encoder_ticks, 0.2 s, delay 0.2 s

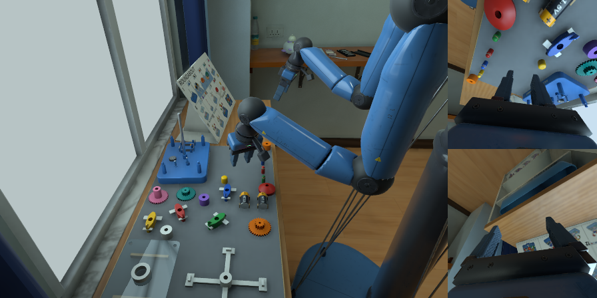R joints 24 4 115 8 -101 -21, 486 -360 994, 34 0 -94, 0 100 0, 94. L joints -3 -5 119 13 -97 -36, 452 148 966, 27 -24 -93, 67 75 0, 38. Torso joints 778. Base. Camera 132 819 1502, 41 -73 -55, -88 -47 -4
2317,2098,3351,2140,904,1811,94,2019,1993,3401,2201,943,1643,38,778,0,0,2048

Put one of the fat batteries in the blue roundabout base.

2317,2098,3351,2139,904,1811,94,2211,1945,3410,2365,920,1321,38,778,0,0,2048
